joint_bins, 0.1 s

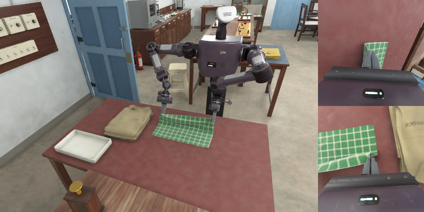R joints 56 92 -89 130 -34 -33 -68, 400 -333 93, 48 0 -87, -4 -100 -2, 2. L joints 90 13 -119 120 -75 -46 109, 398 45 93, 54 0 -84, 84 0 54, 2. Torso joints 774. Base. Camera 1483 148 932, -76 -36 -55, -38 92 -7

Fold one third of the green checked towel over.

124 129 125 128 132 128 125 0 123 125 126 128 127 125 132 0 128 128 128 128
